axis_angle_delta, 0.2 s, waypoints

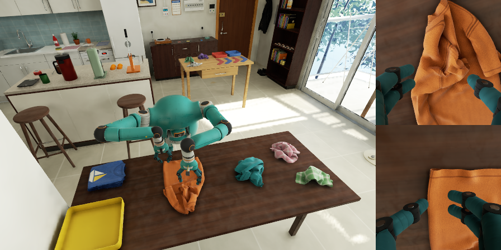R 370 -125 64, 0 8 -100, 0 100 8, 27, tips 0 -23 145, 12 21 147, -12 21 146. L 603 -5 113, 10 -1 -99, -33 -94 -2, 75, tips 0 51 146, 12 -42 147, -12 -41 147. Base. Camera 1272 -115 959, -81 14 -58, 20 98 -5

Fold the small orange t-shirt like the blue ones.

right position: 0.0 0.0 0.0; gripper: 2.7; thumb: 0.0 0.0 0.0; index: 0.0 0.1 0.0; middle: 0.0 0.0 0.0
left position: -1.5 -1.7 1.8; rotation: -0.01 -0.38 0.93 7.8; gripper: 6.5; thumb: 0.0 -0.9 0.0; index: 0.0 0.4 0.0; middle: 0.0 0.4 0.0
base: 0.0 0.0 0.0
